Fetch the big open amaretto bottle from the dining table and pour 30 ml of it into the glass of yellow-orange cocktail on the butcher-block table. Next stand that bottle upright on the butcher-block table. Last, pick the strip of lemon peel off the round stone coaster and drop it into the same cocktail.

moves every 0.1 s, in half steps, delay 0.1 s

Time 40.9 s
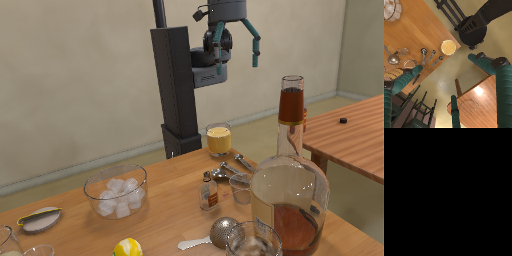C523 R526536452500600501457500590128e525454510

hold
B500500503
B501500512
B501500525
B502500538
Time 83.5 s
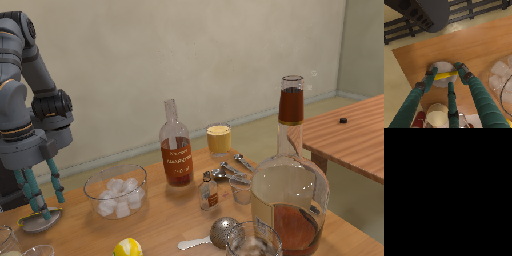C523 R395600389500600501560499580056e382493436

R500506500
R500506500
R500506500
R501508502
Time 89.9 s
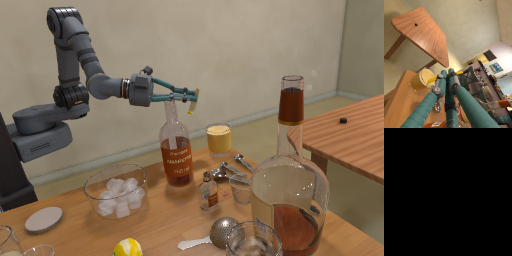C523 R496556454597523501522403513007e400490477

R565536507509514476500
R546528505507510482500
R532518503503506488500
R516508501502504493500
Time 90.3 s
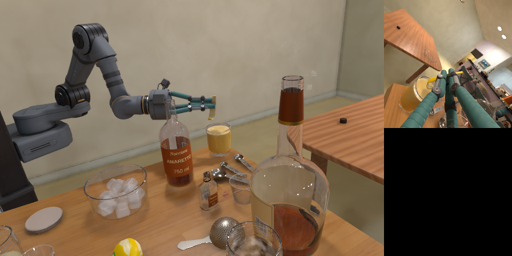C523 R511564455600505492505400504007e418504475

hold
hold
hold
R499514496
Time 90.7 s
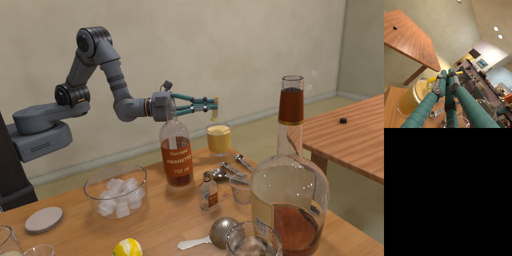C523 R512564455599503490503400503007e420507475

R500530493
R501538494
R500540497
R500538500
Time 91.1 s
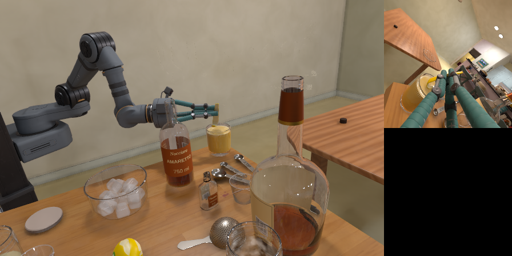C523 R512571454600503491503400503007e423511473

R500532500
R500518500
hold
hold
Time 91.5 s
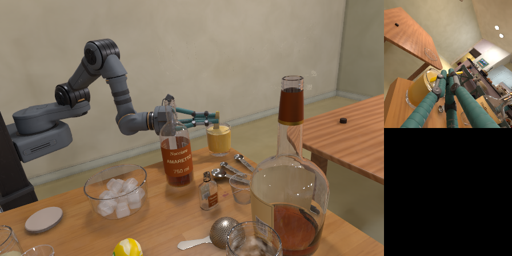C523 R512576454599503490503400503007e426517471

R497494500500500500540
R496490498500500500540
R495486496500500500540
R493482498500500500540
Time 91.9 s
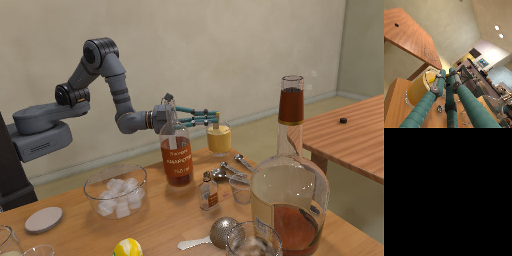C523 R511575453599503490503400503017e425516471

R492474496500500500540
R491466494500500500540
R487460492
R483452490
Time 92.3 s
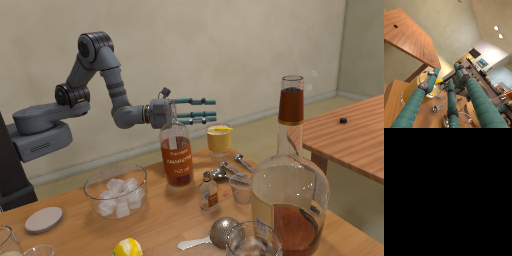C523 R510570453599503490503400503047e422511472

R483448490
R483446490
R484450492
R485458494
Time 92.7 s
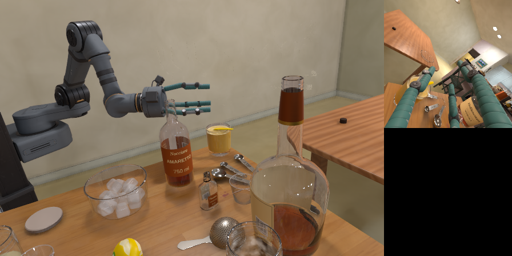C523 R505557451599503490504400503070e414502474

R489468496
R494476495
R498486497
hold
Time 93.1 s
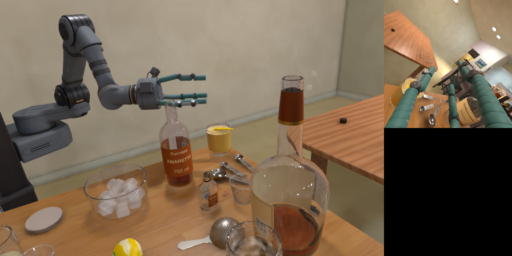C523 R503551449599503490503400503070e408497476

hold
hold
R499492508500500500540
R498484517500500500540
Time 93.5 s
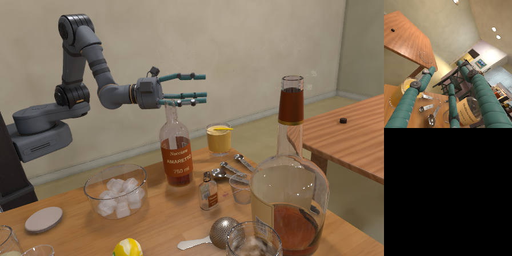C523 R503550449600503491503400503070e408496476

R496476528500500500540
R495474531500500500540
R496478525500500500540
R499484518500500500535
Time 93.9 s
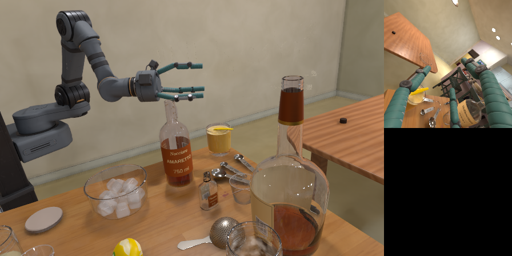C523 R502545455600503491503400503097e405493482

hold
R500498503
hold
hold
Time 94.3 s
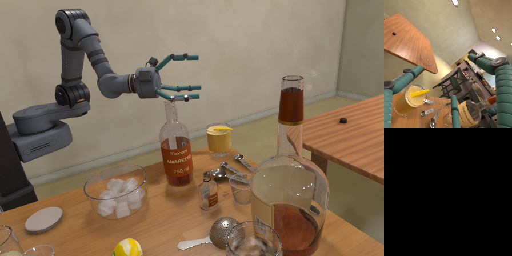C523 R502544457599503490503400503128e403492485

hold
hold
hold
hold
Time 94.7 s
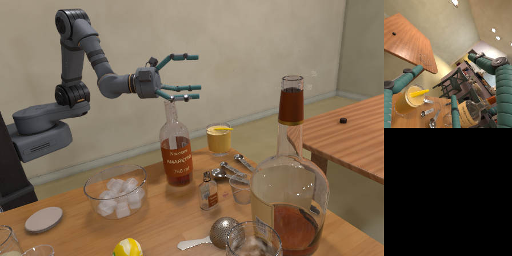C523 R502544457600503491503400503128e403492485

hold
hold
hold
hold
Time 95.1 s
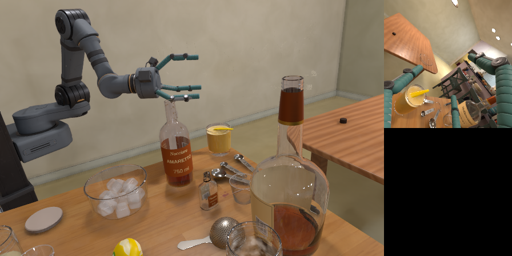C523 R502544457600503491503400503128e403492485

hold
hold
hold
hold
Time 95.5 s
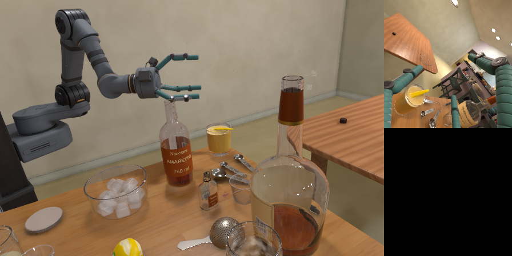C523 R502544457600503491503400503128e403492485

done
